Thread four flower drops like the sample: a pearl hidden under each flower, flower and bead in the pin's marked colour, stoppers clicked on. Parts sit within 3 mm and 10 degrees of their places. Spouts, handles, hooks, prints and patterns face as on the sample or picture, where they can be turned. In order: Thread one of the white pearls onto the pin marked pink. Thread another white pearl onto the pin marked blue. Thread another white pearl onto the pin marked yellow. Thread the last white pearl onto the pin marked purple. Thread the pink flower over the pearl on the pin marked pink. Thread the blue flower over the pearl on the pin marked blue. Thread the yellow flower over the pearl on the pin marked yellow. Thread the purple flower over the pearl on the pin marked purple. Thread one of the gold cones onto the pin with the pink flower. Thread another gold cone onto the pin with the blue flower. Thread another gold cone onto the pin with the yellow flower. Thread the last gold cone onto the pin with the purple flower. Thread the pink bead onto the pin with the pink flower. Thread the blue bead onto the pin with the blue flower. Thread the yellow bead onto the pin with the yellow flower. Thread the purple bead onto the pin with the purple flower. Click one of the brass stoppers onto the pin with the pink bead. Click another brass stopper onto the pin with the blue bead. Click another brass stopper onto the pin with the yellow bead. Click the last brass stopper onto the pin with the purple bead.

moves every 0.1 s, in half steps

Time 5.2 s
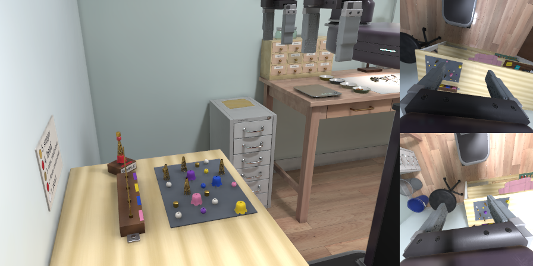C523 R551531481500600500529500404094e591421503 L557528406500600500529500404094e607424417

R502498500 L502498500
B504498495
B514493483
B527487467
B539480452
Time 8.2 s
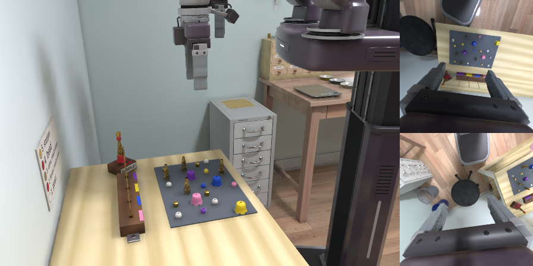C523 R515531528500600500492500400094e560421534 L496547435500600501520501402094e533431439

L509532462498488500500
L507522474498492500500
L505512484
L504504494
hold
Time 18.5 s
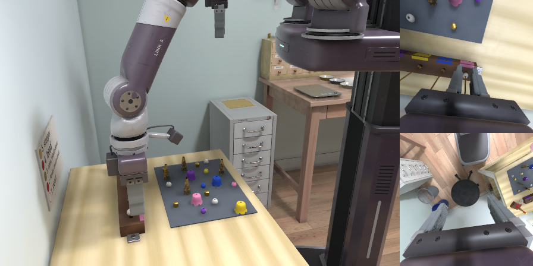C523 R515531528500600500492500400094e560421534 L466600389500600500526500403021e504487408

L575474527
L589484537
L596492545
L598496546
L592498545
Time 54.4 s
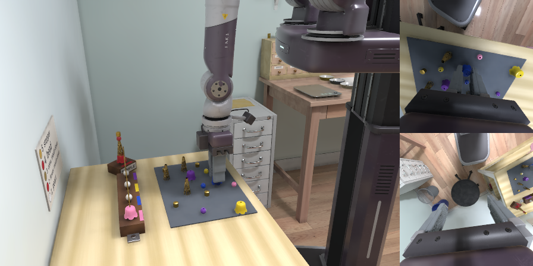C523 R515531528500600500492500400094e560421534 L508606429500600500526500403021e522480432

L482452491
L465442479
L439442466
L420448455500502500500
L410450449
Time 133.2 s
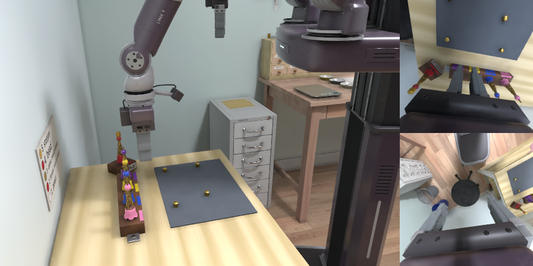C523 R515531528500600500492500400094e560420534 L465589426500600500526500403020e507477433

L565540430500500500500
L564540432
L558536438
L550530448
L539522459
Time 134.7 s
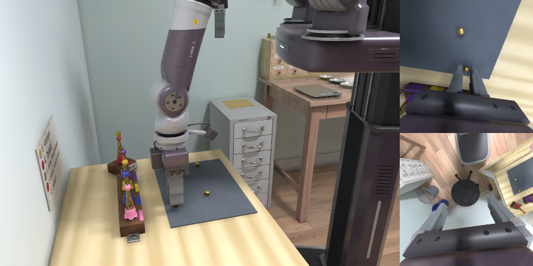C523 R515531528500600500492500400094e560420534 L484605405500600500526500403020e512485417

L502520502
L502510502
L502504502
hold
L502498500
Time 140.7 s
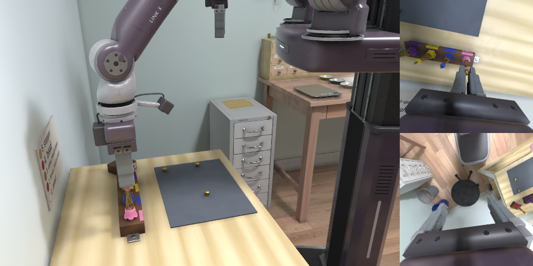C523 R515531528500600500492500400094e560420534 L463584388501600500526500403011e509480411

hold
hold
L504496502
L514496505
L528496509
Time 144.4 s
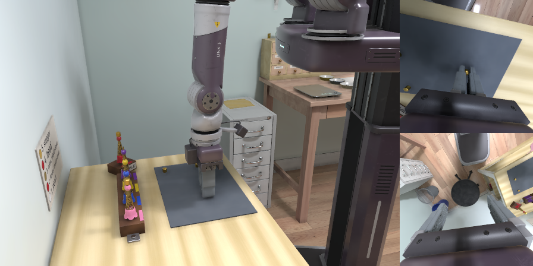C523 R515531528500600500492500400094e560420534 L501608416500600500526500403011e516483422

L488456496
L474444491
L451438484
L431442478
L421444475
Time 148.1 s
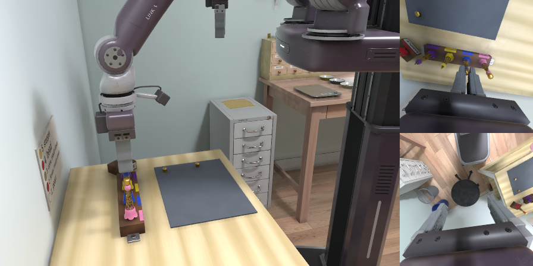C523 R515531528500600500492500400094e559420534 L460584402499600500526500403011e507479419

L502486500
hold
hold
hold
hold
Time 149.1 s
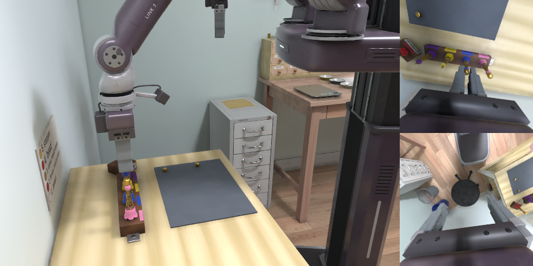C523 R515531528500600500492500400094e560420534 L460583402500600500526500403021e507478419

L502498502
L512496504
L524496507
L541498517
L549502528
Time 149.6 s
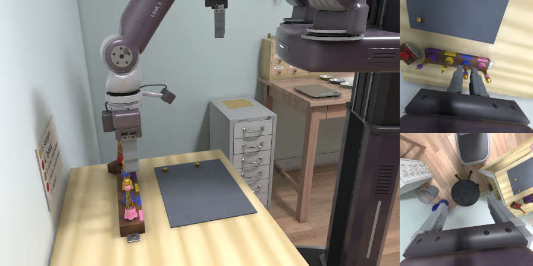C523 R515531528500600500492500400094e560420534 L464583403500600500526500403020e509475420

L542512549
L526524567
L517536583
L515540592
L515542594
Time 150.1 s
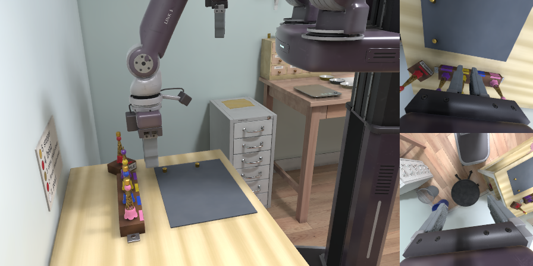C523 R515531528500600500492500400094e560420534 L470591421500600500526500403020e509476430

L515540592
L513536584
L513532574
L510526558
Re498500498 L508520546e503522528
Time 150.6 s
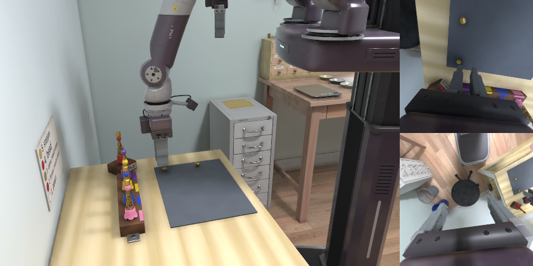C523 R515531528500600500492500400094e560420534 L473600441500600500526499403020e507482442

L505512532
L503506520
L502502508
hold
hold
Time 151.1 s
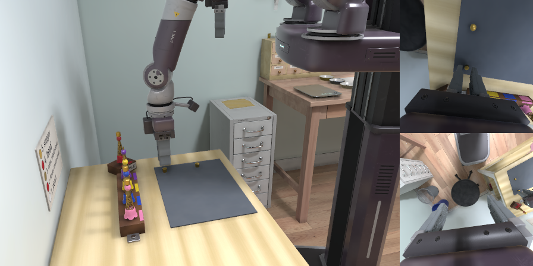C523 R515531528500600500492500400094e560420534 L473602446500600500526500403020e507484445

hold
L500506500
L500514500
L502522500
L500524498
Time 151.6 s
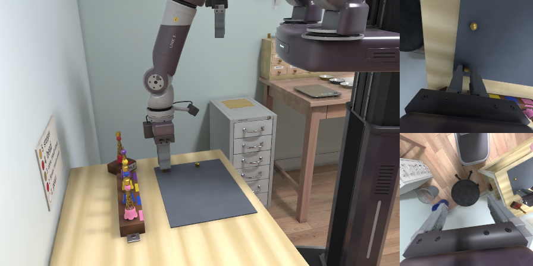C523 R515531528500600500492500400094e560420534 L473605446500600500526500403020e507486445

L502520498
L502512500
hold
hold
L502498500500500500480
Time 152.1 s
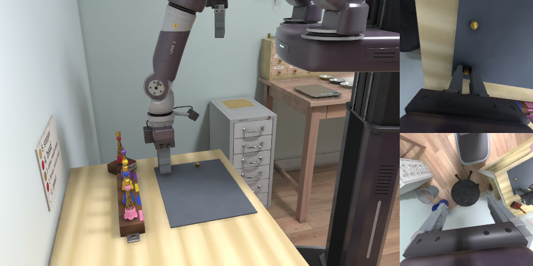C523 R515531528500600500492500400094e560420534 L473608445500600500526500403020e506489445

hold
hold
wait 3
L500486500
L500472498
L494448488
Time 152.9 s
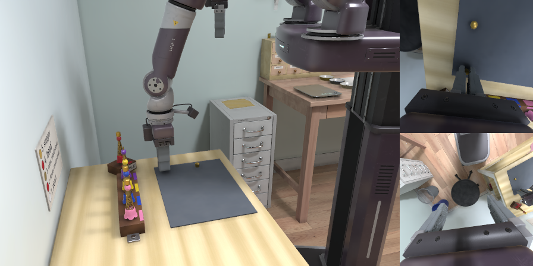C523 R515531528500600500492500400094e560420534 L473606445500600500526500403011e506487445

L487432474
L474420455
L466420441
L464422433
L461428431
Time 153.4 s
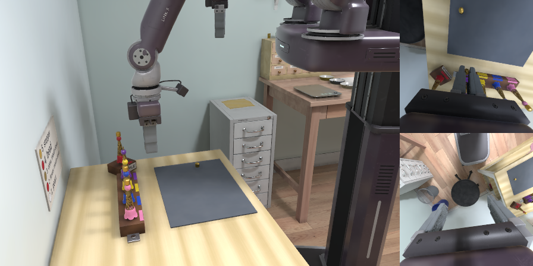C523 R515531528500600500492500400094e560420534 L466587433500600501526501403011e508474437

L462446433
L464466435
L468486443
L474496453
L483500467
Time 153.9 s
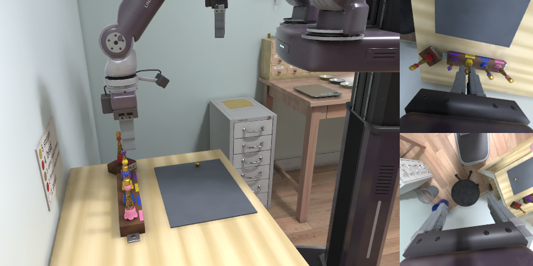C523 R515531528500600500492500400094e560420534 L458579419501600500526500403011e507474429

L491500480
L496498492
hold
hold
L502502502
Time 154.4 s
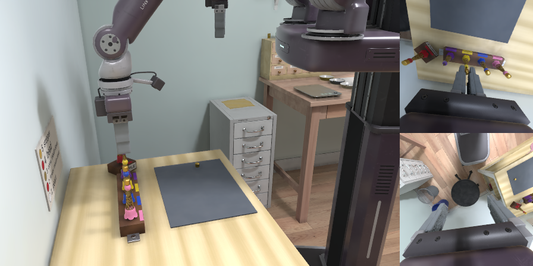C523 R515531528500600500492500400094e560420534 L456580415500600500526500403011e506475427

L500506502
L500508502
L500506500
L502508500
L502508500
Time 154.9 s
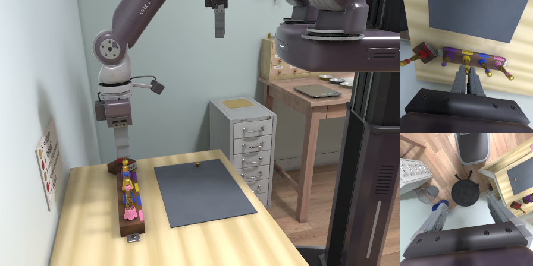C523 R515531528500600500492500400094e560420534 L456582415500600500526500403011e505477427

L504506502
L502500502
hold
hold
hold
L504504500
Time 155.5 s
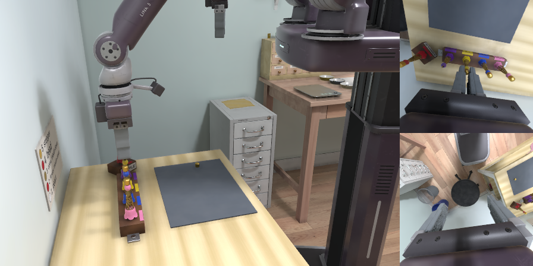C523 R515531528500600500492500400094e560420534 L456583415500600500526500403011e505478427

L504510502
L504514502
L506518502
L506518502
hold
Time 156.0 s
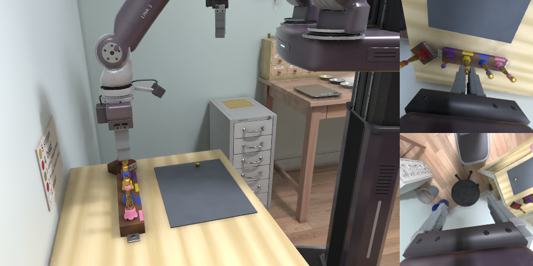C523 R515531528500600500492500400094e559420534 L456584415499600500526500403011e505479427

L506510500
L504500500
L502492500
L502486500
hold
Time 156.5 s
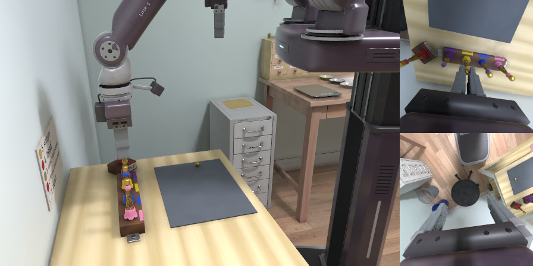C523 R515531528500600500492500400094e560420534 L456582415500600500526500403011e505478427

hold
hold
hold
L502502500
L502504502
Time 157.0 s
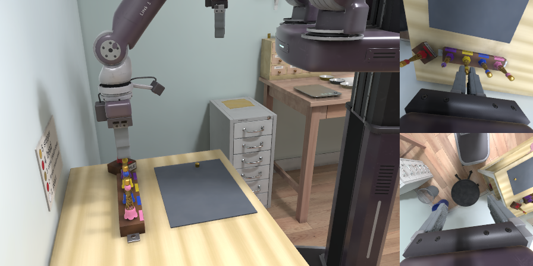C523 R515531528500600500492500400094e560420534 L456583415500600500526500403011e505478427

L502504502
L502502502500500500510
L502500500500500500509
hold
hold
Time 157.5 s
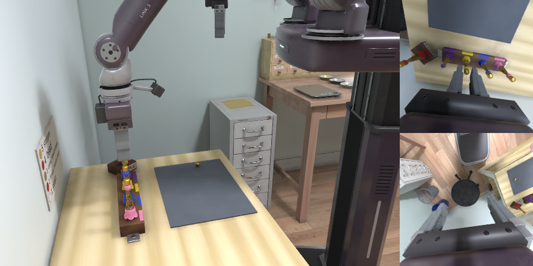C523 R515531528500600500492500400094e560420534 L456583415500600500526500403020e505478427

L504498502
L514496503
L526496509
L547498518
L563504530
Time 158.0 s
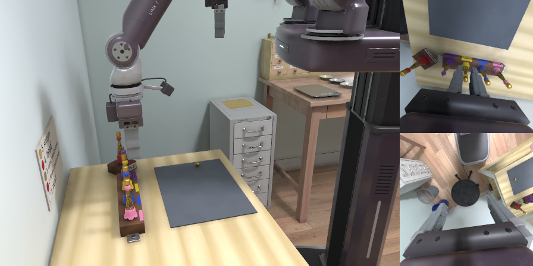C523 R515531528500600500492500400094e560420534 L462583418500600500526500403020e507475428

L570516548
L570530563
L569538572
L569540574
L567540574
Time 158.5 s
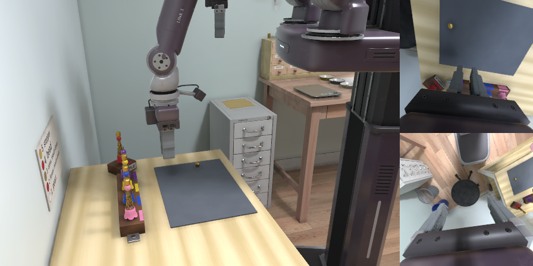C523 R515531528500600500492500400094e560420534 L478591433500600500526500403020e511473437

L567538570
L562534564
L554530556
L544526546
Re498500500 L533520535e513516528
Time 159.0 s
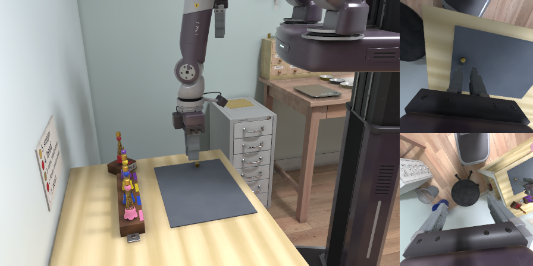C523 R515531528500600500492500400094e560420534 L493601449500600500526500403020e513477448

L523512523
L515506515
hold
hold
hold
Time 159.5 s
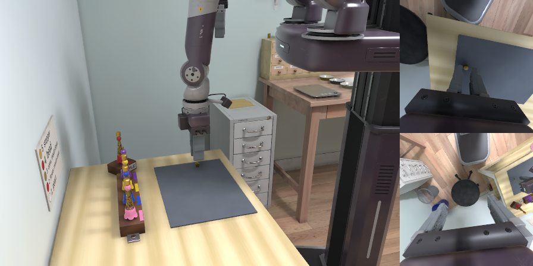C523 R515531528500600500492500400094e559420534 L495602452500600500526500403020e515478450

L500506500
L500514502
L502522502
L502524500
L502520500
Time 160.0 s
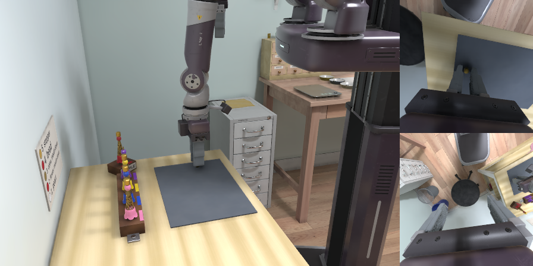C523 R515531528500600500492500400094e559420534 L495607452500600500526500403020e513482451

L500512500
L500504500
hold
hold
L502498500500500500480
hold
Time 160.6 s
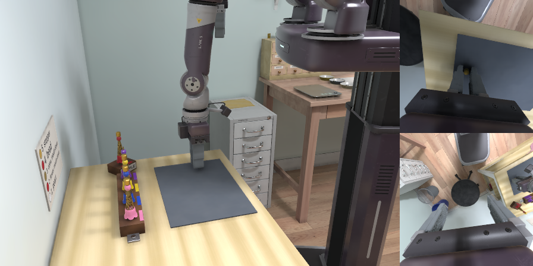C523 R515531528500600500492500400094e559420534 L495608452500600500526500403011e513484451

hold
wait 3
L502488500
L498474498
L486454493
L471442483
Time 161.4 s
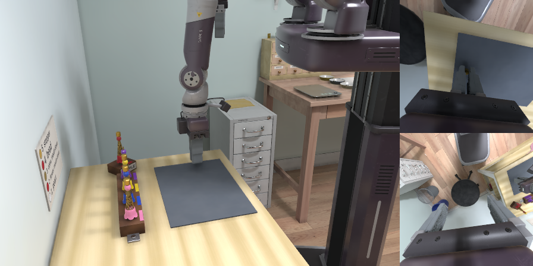C523 R515531528500600500492500400094e559420534 L494603452500600500526500403011e514479450

L449440472
L431444460
L418448455
L416448455
L416446455
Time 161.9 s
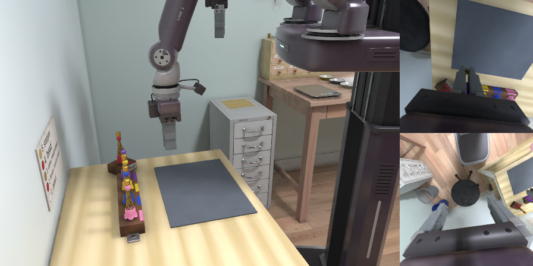C523 R515531528500600500492500400094e559420534 L478590443501600501526500403011e511472442

L420448457
L424456459
L433468462
L443482468
L453494476
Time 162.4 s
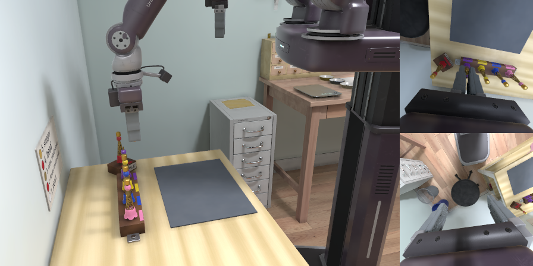C523 R515531528500600500492500400094e560420534 L457579431501600500526500403011e506473437

L467500483
L482500491
L494498496
hold
hold
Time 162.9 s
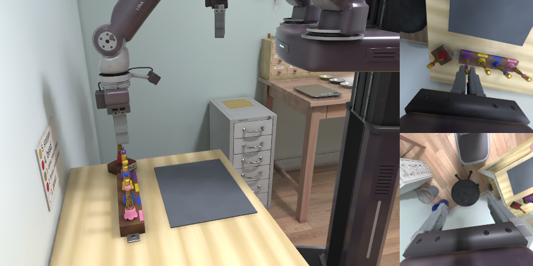C523 R515531528500600500492500400094e560420534 L452580429500600500526500403011e504477435

hold
L500502500
L500506500
L502508500
L502506500
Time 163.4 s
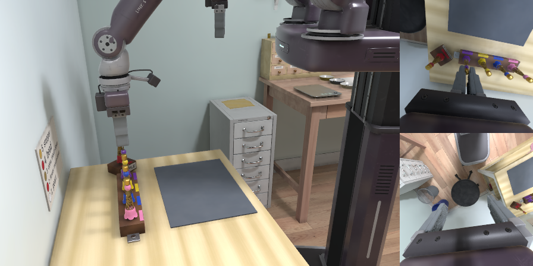C523 R515531528500600500492500400094e560420534 L452581429501600500526500403011e504478435

L502508500
L502508502
L502506502
hold
hold
hold
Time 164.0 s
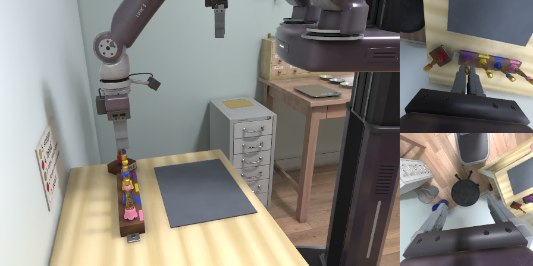C523 R515531528500600500492500400094e560420534 L452583429500600500526500403011e503479435

L504504500
L504510500
L506514500
L506520502
L506522502
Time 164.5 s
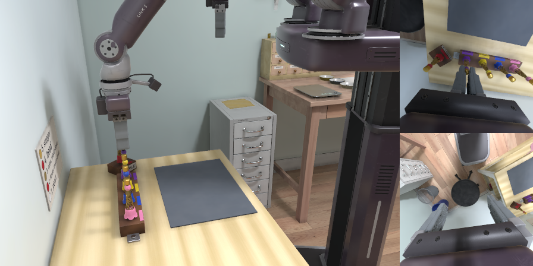C523 R515531528500600500492500400094e559420534 L452583429499600500526500403011e503480435

L506520500
L506510498
L504500500
L502492500
L502486500
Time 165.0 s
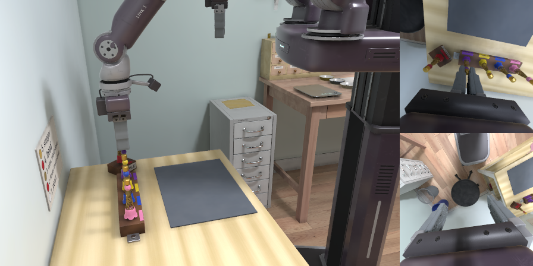C523 R515531528500600500492500400094e559420534 L452583429500600500526500403011e503480435

hold
hold
hold
hold
L502502500
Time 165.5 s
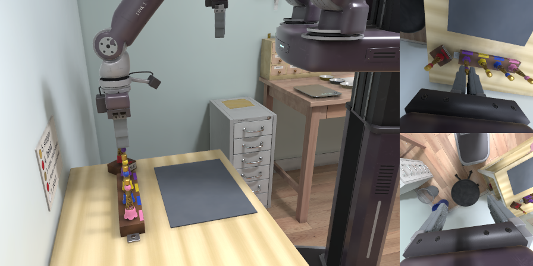C523 R515531528500600500492500400094e560420534 L452582429500600500526500403011e503479435

L502506500
L502506502
L502502502500500500510
L502500500500500500509
L504498500500500500509
